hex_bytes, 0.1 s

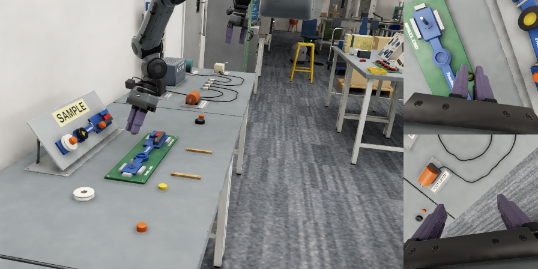R 179 202 1983, -9 100 0, 71 6 70, 94. L -200 421 1202, -28 91 -31, -74 -1 67, 15. Base. Camera 508, 2 33 94, 100 -6 0

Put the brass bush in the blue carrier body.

8008008008008008000008A872F8568208007C2FFF800800800
